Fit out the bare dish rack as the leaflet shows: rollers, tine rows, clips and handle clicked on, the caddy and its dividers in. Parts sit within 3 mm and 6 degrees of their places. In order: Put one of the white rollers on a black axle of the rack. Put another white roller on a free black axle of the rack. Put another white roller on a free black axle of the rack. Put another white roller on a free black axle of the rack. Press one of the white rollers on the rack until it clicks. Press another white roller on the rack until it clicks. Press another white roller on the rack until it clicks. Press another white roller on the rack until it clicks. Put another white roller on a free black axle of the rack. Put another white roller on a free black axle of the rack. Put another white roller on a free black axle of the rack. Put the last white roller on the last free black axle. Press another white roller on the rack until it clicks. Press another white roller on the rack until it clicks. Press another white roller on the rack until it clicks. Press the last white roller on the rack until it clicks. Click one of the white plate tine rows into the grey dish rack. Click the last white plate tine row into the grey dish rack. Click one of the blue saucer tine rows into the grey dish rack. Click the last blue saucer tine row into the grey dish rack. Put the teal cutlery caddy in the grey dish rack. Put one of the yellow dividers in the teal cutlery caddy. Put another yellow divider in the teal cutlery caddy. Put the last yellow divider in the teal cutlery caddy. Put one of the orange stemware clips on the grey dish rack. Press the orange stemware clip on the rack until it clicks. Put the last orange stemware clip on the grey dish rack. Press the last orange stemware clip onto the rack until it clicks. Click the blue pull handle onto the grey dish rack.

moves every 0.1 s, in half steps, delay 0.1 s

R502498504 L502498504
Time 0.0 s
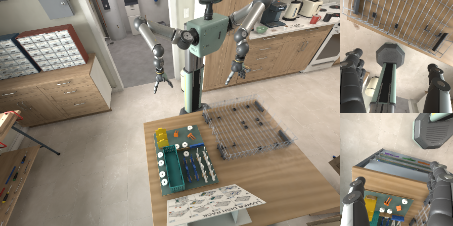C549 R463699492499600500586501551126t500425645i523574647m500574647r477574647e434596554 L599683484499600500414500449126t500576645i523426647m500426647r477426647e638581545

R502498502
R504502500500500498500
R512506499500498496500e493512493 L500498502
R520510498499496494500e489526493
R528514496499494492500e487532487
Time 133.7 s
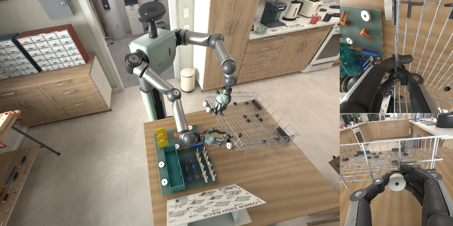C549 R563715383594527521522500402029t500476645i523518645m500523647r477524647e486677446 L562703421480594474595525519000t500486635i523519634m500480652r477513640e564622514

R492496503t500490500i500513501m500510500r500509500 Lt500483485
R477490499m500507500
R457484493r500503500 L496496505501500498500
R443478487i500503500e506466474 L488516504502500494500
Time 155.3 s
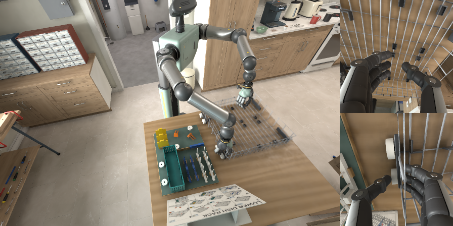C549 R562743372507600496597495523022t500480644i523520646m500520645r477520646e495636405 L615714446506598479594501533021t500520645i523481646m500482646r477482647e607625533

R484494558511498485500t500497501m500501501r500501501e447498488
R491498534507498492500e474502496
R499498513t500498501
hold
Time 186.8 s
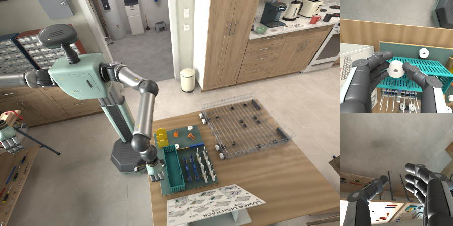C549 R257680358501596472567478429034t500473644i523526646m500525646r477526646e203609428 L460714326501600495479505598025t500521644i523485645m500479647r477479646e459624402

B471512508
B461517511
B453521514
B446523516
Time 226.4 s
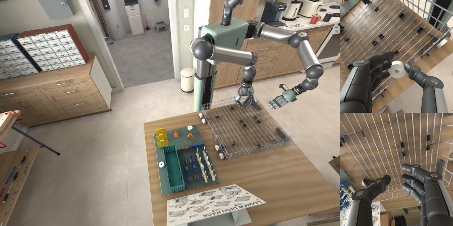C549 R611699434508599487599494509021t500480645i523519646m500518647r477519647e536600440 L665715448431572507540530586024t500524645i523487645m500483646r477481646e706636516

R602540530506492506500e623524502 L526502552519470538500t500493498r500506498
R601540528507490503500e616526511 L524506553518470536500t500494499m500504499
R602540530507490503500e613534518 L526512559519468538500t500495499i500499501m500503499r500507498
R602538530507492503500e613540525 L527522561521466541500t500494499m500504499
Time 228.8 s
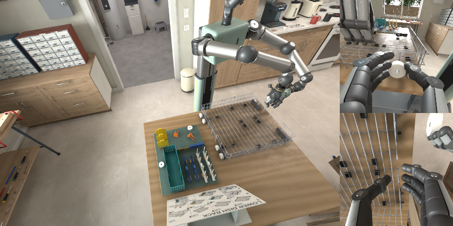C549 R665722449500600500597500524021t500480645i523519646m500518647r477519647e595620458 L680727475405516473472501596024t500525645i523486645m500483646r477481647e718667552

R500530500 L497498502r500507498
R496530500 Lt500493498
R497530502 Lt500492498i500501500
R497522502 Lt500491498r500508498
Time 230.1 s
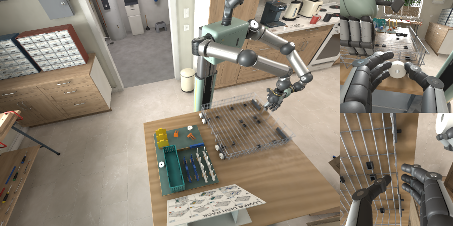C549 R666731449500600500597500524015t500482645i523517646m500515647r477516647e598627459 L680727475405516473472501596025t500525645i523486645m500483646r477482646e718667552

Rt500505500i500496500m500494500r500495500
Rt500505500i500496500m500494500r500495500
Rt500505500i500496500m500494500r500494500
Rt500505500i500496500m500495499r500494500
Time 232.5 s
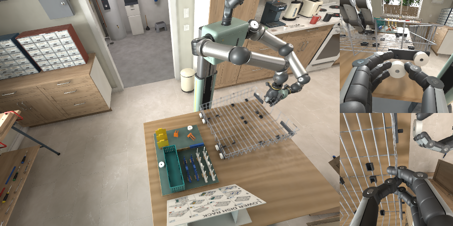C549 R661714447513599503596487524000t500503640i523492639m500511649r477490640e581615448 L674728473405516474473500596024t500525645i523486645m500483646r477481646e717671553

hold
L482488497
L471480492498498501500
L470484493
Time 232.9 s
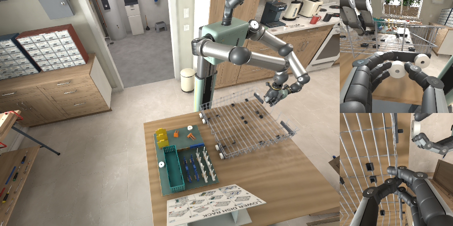C549 R661714447513599503596487524000t500503640i523492639m500511649r477490640e581615448 L671727472405515473473501596024t500525645i523486645m500483646r477481646e717672555

L472492497
L475498497
L477500498
Rr500492495 L479500497
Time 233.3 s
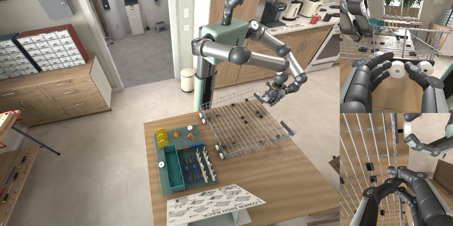C549 R661714448513599503596487524000t500503640i523492639m500511649r477490640e581615448 L666726470405515472472501596024t500525645i523486645m500483646r477481646e716675557

L480500498
L486498500
hold
Lr500508497
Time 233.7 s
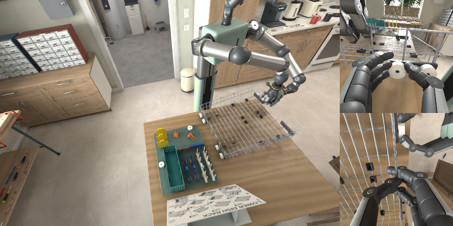C549 R661714448513599503596487524000t500503640i523492639m500511649r477490640e581615448 L664726470405515472472501596024t500525645i523486645m500483646r477482646e715676557

Lt500492498i500501500m500503499
Lt500494499r500506498
Lt500498500i500501500m500501500r500502500
Lt500501500i500499500m500499500r500499500
Li500498500r500499500
Lt500501500m500499500r500499500
Rm500471485 Lt500501500i500498500m500498500r500499500
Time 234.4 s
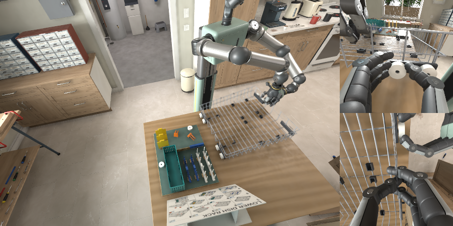C549 R661714448513599503596487524000t500503640i523492639m500511649r477490640e581615448 L664726470405515473472501596026t500526645i523485645m500482646r477480646e715676557

Lt500504500i500496500m500496500r500497500
Lt500508500i500490501m500491500r500491500
L497498502t500513500i500486501m500487500r500489500
L509496506t500513499i500488501
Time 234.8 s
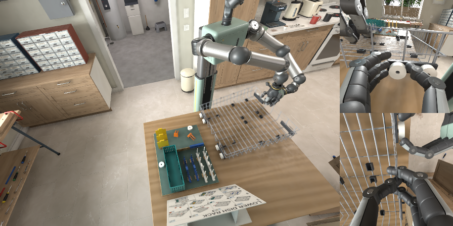C549 R661714448513599503596487524000t500503640i523492639m500511649r477490640e581615448 L664726470405515473472501596039t500531645i523476646m500474646r477473647e715676557

R497494502i500497498 L525494510t500511499i500492501
R502512503499500506500 L539490513t500501500
R509532504498502511500 L546490513t500496500
R513544506497502514500 L547490515t500494501i500499500
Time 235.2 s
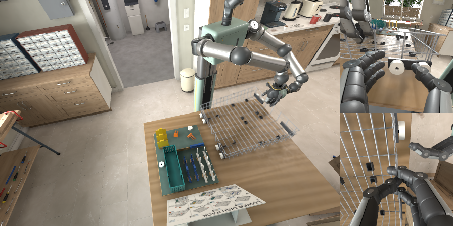C549 R663718448509600502597491523000t500503640i523492639m500511649r477490640e586618451 L672725472405515472472501596052t500538644i523469647m500468646r477468647e717671555

R515544505497500514500 L541490512
R509534504496500509500 L521492508
R505522504496500505500i500496498
R500518504498500504500 L492496503500500500500
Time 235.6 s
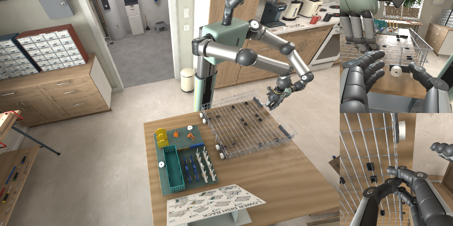C549 R665728448501600500597499524000t500503640i523492639m500511649r477490640e596624457 L679724473405515472472501596048t500534645i523468647m500468646r477468647e718668553

R498514504t500525479 L492496503
R497504502498502501500
L495496503
hold
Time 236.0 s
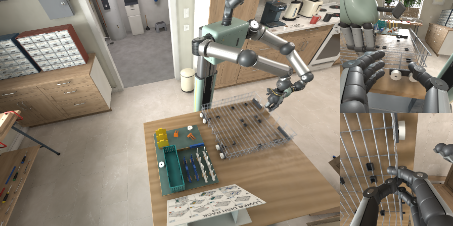C549 R666731449499600500597501523000t500504640i523492639m500511649r477490640e598627459 L679724473405515472472501596048t500534645i523468647m500468646r477468647e718668553

R496492500
R496492500500500500500
hold
hold
Rt500525480 L492496503
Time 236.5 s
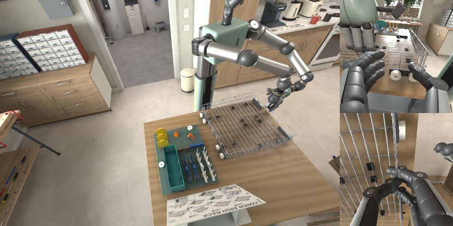C549 R666731449499600500597501524000t500504640i523492639m500511649r477490640e598627460 L679724474405515472472501596048t500534645i523468647m500468646r477468647e718668553

Rm500470485
hold
Rr500491495
Rt500525479
R497498502t500514491i500498499m500484494r500495498
Rt500499500i500499500m500499500r500499500
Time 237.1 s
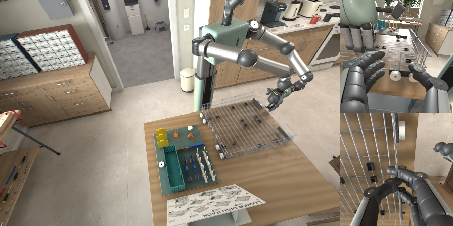C549 R666731448499600500597501524000t500504640i523492640m500512649r477491641e598627460 L678724474405515472472501596048t500534645i523468647m500468646r477468647e718668554

Ri500501500m500500499r500500499
Rt500500499m500500499
Rt500500499i500500499r500499498
Rt500500499i500500498m500500499r500499498
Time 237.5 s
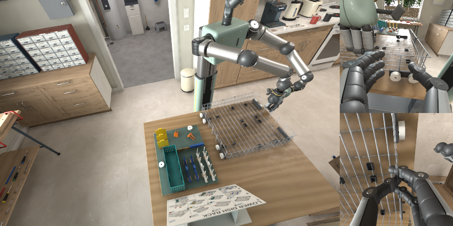C549 R666731449499600500597501523000t500501641i523495641m500514650r477494642e598627460 L678724474405515472472501596048t500534645i523468647m500468646r477468647e718668554

Rt500496500i500504499m500503499r500503499
Rt500489502i500514502m500503498r500515501
Rt500482503i500522504m500505498r500522502
Rt500482503i500524504r500525502
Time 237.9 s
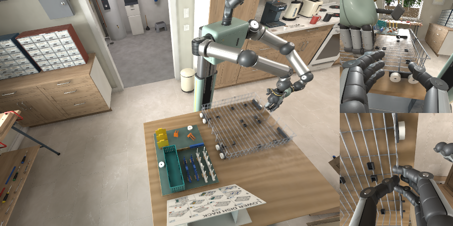C549 R666731448499600500597501523007t500493642i523509644m500517648r477508644e598627460 L678724474405515472472501596048t500534645i523468647m500468646r477468647e718668554

R494496502i500517503m500502499r500519502
Ri500504501r500506502
R497492502t500497501i500497501r500497502
R497474502r500495501
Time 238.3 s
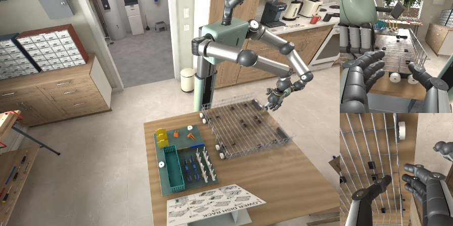C549 R666730448499600500597501523021t500480644i523521646m500519647r477522646e598626459 L678724474405515472472501596048t500534645i523468647m500468646r477468647e718668554

R497456502
R495444503e498464504
R495440503i500499500e500460507
R496444500
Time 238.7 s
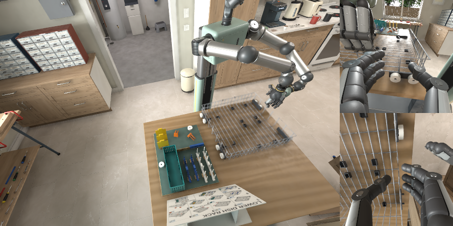C549 R666719449499600499597501524021t500480645i523519647m500519647r477519647e596618459 L678724474405515472472501596048t500534645i523468647m500468646r477468647e718668554

R497458499
R497480502
hold
Rm500499500
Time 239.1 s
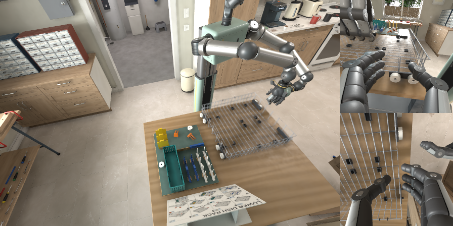C549 R666714449499600500597501523021t500480645i523519647m500519647r477519647e596615459 L678724474405515472472501596048t500534645i523468647m500468646r477468647e718668554

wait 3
R496498500
hold
hold
R468490494499500498500 L513492501507494493500
R440482488496498498500 L531486500515488486500
R414472481495498496500 L545482500520482480500
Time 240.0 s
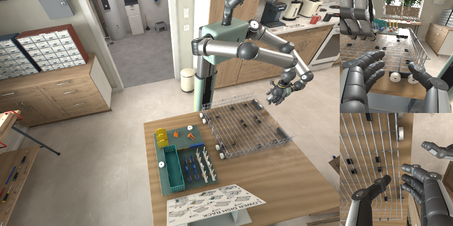C549 R662713447500600499597501524020t500480645i523519647m500518647r477519647e589613455 L681724473407519470469498595048t500534645i523468647m500468646r477468647e720668558

R400466476493498497500e408458452 L557478499524476475500
R391464474493498497500 L573476499532472468500
R392464476493500497500 L583478497537468465500e520454535
R391466475493500497500 L589480495537466462500
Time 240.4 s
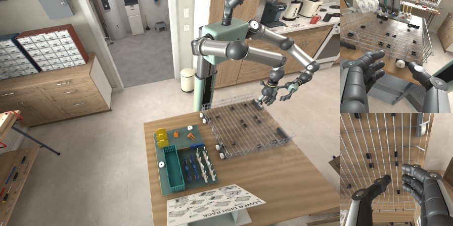C549 R641706442503600493597499525020t500480645i523519647m500518647r477519647e566604445 L696720472419544461451487586048t500534645i523468647m500468646r477468647e724661568

R390464473493498497500 L593482493539464461500
R387464472493498497500e388472488 L593482493539464461500e511452484
R388464474493498497500e389474497 L588482493541466460500e511440465
R391464474493498497500e389480504 L588482493541466460500e508434450
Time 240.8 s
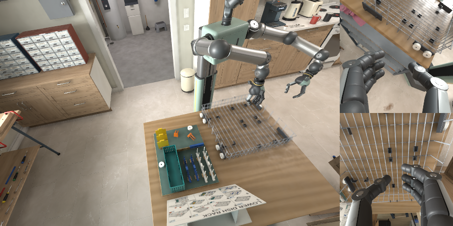C549 R620699436505599489597498526020t500480645i523519647m500518647r477519647e547599441 L714718471443572460429482568048t500534645i523468647m500468646r477468647e726653569

R390466473493498497500e386488511 L590482492541466460500e500432433
R390466473493498497500e383494518 L592482491541466460500e492430417
R388464474492498498500e380502524 L589482491539466461500e482430405
R388464474491498496500e383510532 L577482491537470465500e473438401
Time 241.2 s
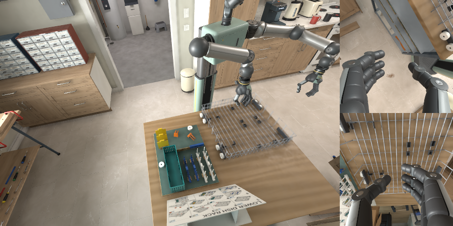C549 R594691429509598483596496528020t500480645i523518647m500518647r477519647e514596446 L738715469480595477408490538048t500534645i523468647m500468646r477468647e726635552

R391466474493498497500e385516540 L565484494531474471500e465450401
R394466475493500497500e390526544 L553486494524480475500e462464410
R400468476493500497500e399534546 L541490498518486479500e464476425
R414472481493498497500 L521494499511492488500
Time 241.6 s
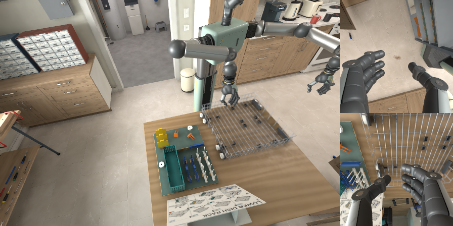C549 R571684423512597477596495529020t500480645i523518647m500518647r477519647e488602456 L752712468502600496402502520048t500534645i523468647m500468646r477468647e719627535

R435478487
R465488494
R490494499498500501500
hold
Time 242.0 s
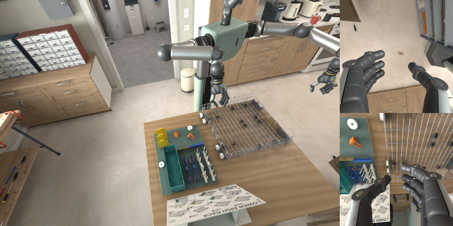C549 R559680420514596475595494530020t500480645i523518647m500518647r477519647e480607460 L753712468505600499402505518048t500534645i523468647m500468646r477468647e718626533

hold
hold
hold
R499498503 L499496503
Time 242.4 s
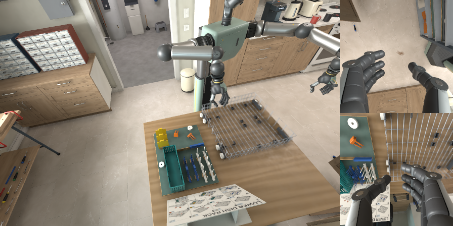C549 R559680420513596475595495530020t500480645i523518647m500518647r477519647e480607460 L754712468505600499402505518048t500534645i523468647m500468646r477468647e718626533

R501498502 L500498504
hold
hold
hold
